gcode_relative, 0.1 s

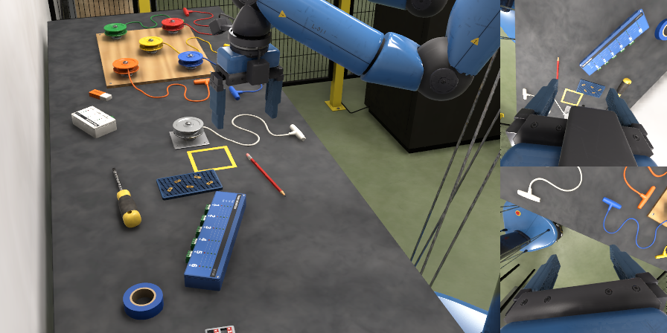R 462 -353 1038, 3 1 -100, 81 -59 2, 94. L 539 144 1061, 6 -1 -100, 86 51 4, 94. Base. Camera 475 1090 1565, 5 -84 -54, -100 -6 0

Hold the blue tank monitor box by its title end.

T1 G91 G1 X1.4 Y7.1 Z1.6 A0.9 B-0.6 C0.8 S88.0
T2 G91 G1 X1.7 Y1.9 Z0.5 A0.4 B0.4 C-3.9 S54.0
